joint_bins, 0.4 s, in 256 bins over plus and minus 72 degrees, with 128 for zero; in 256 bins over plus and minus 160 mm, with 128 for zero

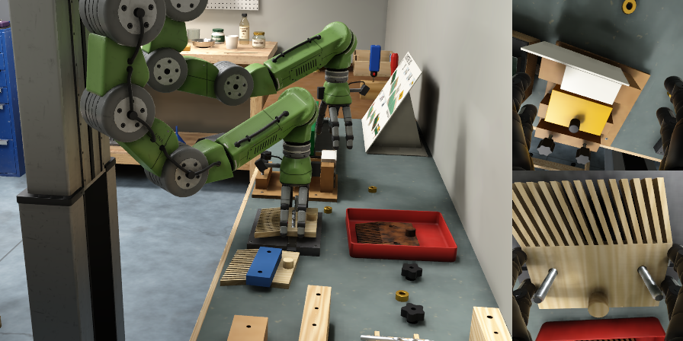R joints -44 -6 36 81 124 143 78, 366 77 42, 0 0 -100, 0 100 0, 126, tips 18 -75 145, 18 75 145, -18 75 145, -18 -75 145. L joints 30 -15 77 51 61 -149 140, 443 407 144, 0 0 -100, 32 -95 0, 126, tips 18 74 147, 18 -74 147, -18 -74 147, -18 74 147. Torso joints 790. Base. Camera 444 -1295 620, -11 94 -32, 99 12 1

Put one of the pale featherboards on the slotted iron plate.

128 129 124 128 131 124 131 241 128 128 128 128 128 128 128 128 128 128 128 128 128 128 128 128 128 128 128 255 128 128 128 128 128 128 128 128 128 128 128 128 128 128 128 128
